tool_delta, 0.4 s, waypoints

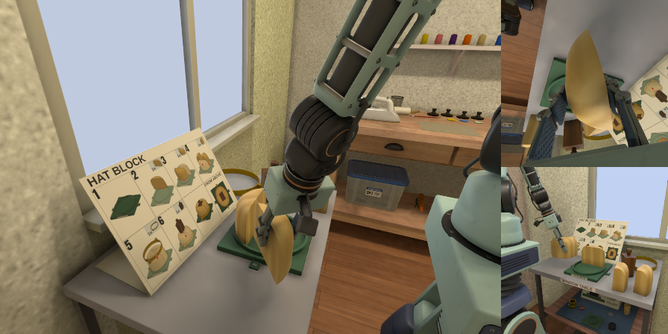R 65 361 436, -11 93 36, -96 0 -29, 56. Base. Camera 496, 1 43 90, 100 -2 0

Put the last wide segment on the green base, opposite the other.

R447441519519499549492 B500500500
